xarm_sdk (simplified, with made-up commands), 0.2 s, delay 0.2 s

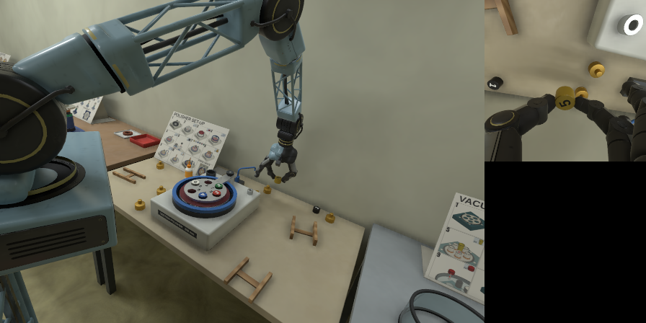R 851 242 149, 17 15 -97, -58 82 3, 25, tips 0 -26 175, 30 94 176, 0 23 177, -30 98 175. Base. Camera 162 -456 630, 52 75 -41, 85 -51 13
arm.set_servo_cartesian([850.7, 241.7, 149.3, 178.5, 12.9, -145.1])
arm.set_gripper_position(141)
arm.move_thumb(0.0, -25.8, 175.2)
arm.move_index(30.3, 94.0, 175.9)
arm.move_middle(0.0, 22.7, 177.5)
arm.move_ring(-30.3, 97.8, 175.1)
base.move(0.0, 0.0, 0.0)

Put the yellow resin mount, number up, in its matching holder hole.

arm.set_servo_cartesian([774.1, 252.5, 171.8, 178.4, 12.6, -163.3])
arm.set_gripper_position(57)
arm.move_thumb(0.0, -8.9, 169.2)
arm.move_index(30.3, 94.0, 175.8)
arm.move_middle(0.0, -4.3, 166.5)
arm.move_ring(-30.3, 95.6, 176.3)
